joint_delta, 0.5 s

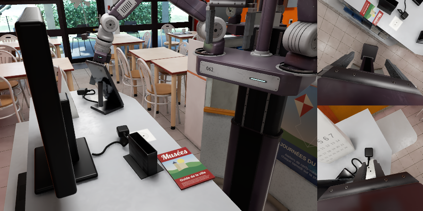R joints 35 44 88 -10 27 8, 480 -506 83, 25 -27 -93, -58 -81 8, 26. L joints -26 5 95 0 80 26, 341 52 301, 0 0 -100, 0 -100 0, 110. Torso joints 924. Camera 1001 427 434, -64 -64 -42, -71 71 -1

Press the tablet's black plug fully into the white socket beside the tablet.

R498525416512587122512
